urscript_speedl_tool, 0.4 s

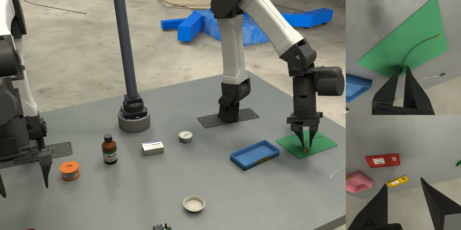R -289 470 518, 14 92 -37, 94 -1 34, 75. L 380 576 816, 9 93 -36, 91 -22 -35, 16. Camera 593, 0 51 86, 100 0 0

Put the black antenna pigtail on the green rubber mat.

speedl(in_tool([0.000, 0.000, 0.000, 0.00, 0.00, 0.00]), a=5) # right
rq_move(0) # right
speedl(in_tool([-0.034, 0.027, -0.177, -0.02, -0.01, 0.02]), a=5) # left
rq_move(107) # left
